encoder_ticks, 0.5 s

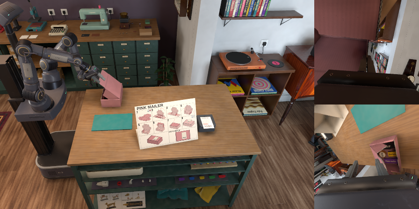R joints -69 26 -60 104 -7 29 -54, 529 -119 279, 61 3 -79, -75 34 -56, 52. L joints -29 54 -20 127 14 -73 -2, 548 111 130, 98 -5 -20, 4 100 -5, 2. Torso joints 559. Base. Camera 806 -1535 1249, 8 75 -66, 100 -10 1
1259,2342,1369,3236,1971,2380,1436,52,1722,2657,1819,3496,2207,1216,2024,2,559,0,0,2048

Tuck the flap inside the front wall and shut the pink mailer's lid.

1431,2399,1667,3156,2055,2305,1251,52,1722,2656,1820,3494,2209,1227,2023,1,559,0,0,2048
